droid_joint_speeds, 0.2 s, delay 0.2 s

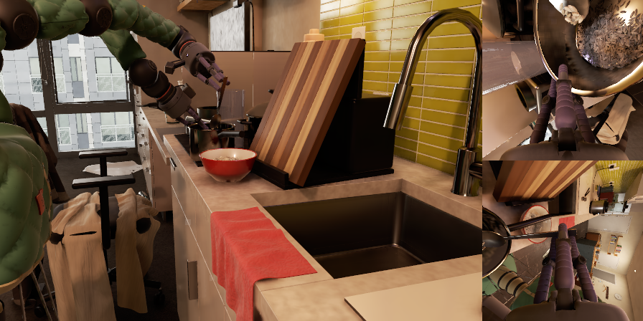R joints -45 84 -1 34 -68 106 5, 611 135 1147, 34 -80 -49, 50 -29 82, 19. L joints 9 -4 64 87 -135 27 76, 588 286 1005, 70 21 -68, -34 -74 -58, 14. Torso joints 303. Camera 353 -933 1205, 27 93 -24, 96 -28 0

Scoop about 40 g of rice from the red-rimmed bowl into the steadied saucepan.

[0.14, -0.21, 0.01, 0.08, 0.45, -0.01, 0.09, 1.00, 0.00, 0.00, 0.00, 0.00, 0.00, 0.00, 0.00, 0.93, 0.000]
